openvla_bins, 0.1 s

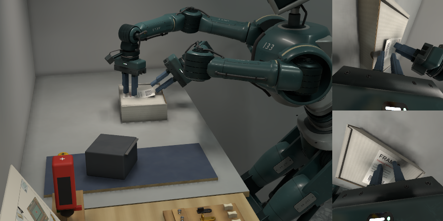R -128 -69 1862, -2 93 37, -79 -24 57, 28. L -35 -87 1866, -80 58 14, -59 -72 -36, 18. Base. Camera 1505, -1 -93 -38

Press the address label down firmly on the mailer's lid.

128 129 128 129 128 130 66 138 121 119 128 128 129 116 128 128 128
